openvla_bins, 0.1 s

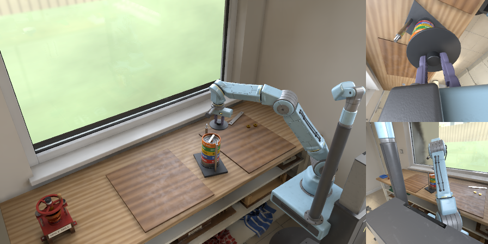R 182 -3 1698, 1 83 56, 90 23 -36, 24. Base. Camera 1241, -1 -83 -56

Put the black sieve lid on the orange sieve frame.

127 133 131 128 128 128 0 128 128 128
